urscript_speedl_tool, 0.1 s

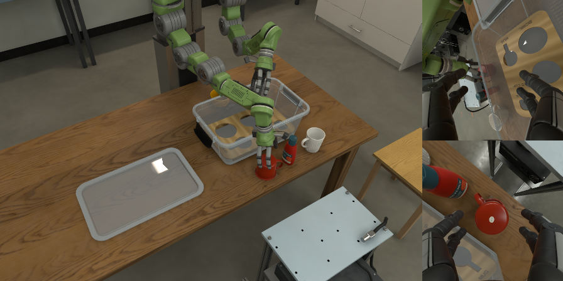R 233 1074 940, 19 98 -7, -34 0 -94, 102, tips 19 -59 146, 18 59 147, -18 59 146, -18 -60 146. L 200 924 1171, -20 74 -64, -9 64 76, 94, tips 18 55 147, 18 -55 147, -18 -56 147, -18 55 146. Base. Camera 1939, 0 72 69, 100 0 0

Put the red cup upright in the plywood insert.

speedl(in_tool([-0.010, -0.006, 0.031, 0.00, 0.00, 0.00]), a=5) # right
rq_move(53) # right
set_thumb([-0.005, 0.046, 0.000]) # right
set_index([0.000, -0.026, 0.000]) # right
set_middle([0.000, -0.030, 0.000]) # right
set_ring([0.000, 0.028, 0.002]) # right
speedl(in_tool([0.000, 0.000, 0.000, 0.00, 0.00, 0.00]), a=5) # left
rq_move(64) # left
set_thumb([0.000, 0.000, 0.000]) # left
set_index([0.000, 0.000, 0.000]) # left
set_middle([0.000, 0.000, 0.000]) # left
set_ring([0.000, 0.000, 0.000]) # left
set_base([0.000, 0.000, 0.00])
